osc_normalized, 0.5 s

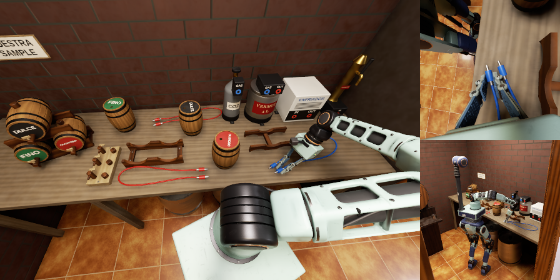R 169 -361 32, 0 38 -93, 100 0 0, 16. Base. Head -26 52. Camera -12 101 700, 56 -27 -78, -44 -90 0

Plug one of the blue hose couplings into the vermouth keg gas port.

[0.078, -0.036, 0.639, -0.004, -0.002, -0.708, 1.00, 0.000, 0.000, 0.000, 0.000, 0.000]
